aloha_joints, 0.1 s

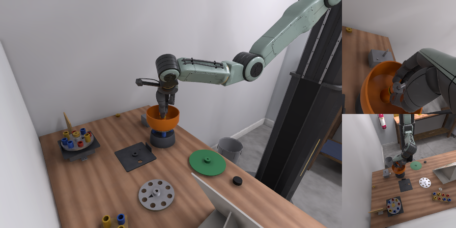R joints -4 43 57 -36 -113 105, 699 -81 1017, 1 -1 -100, -38 -93 0, 20, tips 19 37 149, 31 77 150, 8 76 149, -14 52 68. Torso joints 783. Base. Camera 922 596 1401, -31 -82 -48, -94 34 3
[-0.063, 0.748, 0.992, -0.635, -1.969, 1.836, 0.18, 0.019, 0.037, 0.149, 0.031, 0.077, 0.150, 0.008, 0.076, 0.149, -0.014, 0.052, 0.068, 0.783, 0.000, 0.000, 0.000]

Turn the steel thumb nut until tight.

[-0.062, 0.742, 1.005, -0.638, -1.965, 1.805, 0.18, 0.020, 0.036, 0.148, 0.031, 0.078, 0.150, 0.008, 0.077, 0.149, -0.014, 0.052, 0.068, 0.783, 0.000, 0.000, 0.000]
